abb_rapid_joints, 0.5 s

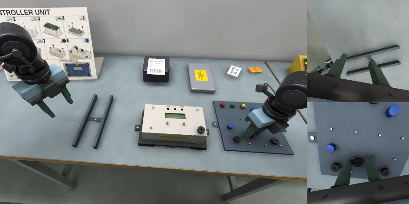R joints 111 61 -95 110 83 -80 30, 470 -314 828, 0 1 -100, 34 -94 -1, 32. L joints 134 61 -109 111 -84 83 -70, 471 319 917, -1 0 -100, 87 -48 -1, 55. Torso joints 390. Base. Head 4 50. Camera 197 5 1289, 64 5 -77, 7 -100 0
T_ROB_R: MoveAbsJ [110.6,60.6,-95.5,109.9,82.7,-79.8,29.9], vmax, fine, tool0;
T_ROB_R: g_MoveTo 32.5;
T_ROB_L: MoveAbsJ [133.9,60.7,-109.1,111.2,-84.3,83.0,-70.1], vmax, fine, tool0;
T_ROB_L: g_MoveTo 55.2;
Set_torso [390.1];
Set_base [0.0,0.0,0.0];
Set_head [4.0,49.9];

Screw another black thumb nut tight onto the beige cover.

T_ROB_R: MoveAbsJ [110.5,60.4,-97.0,109.5,82.3,-78.4,30.0], vmax, fine, tool0;
T_ROB_L: MoveAbsJ [133.5,60.6,-109.3,111.1,-84.6,82.6,-70.1], vmax, fine, tool0;
Set_torso [393.0];
Set_base [0.2,0.1,0.0];
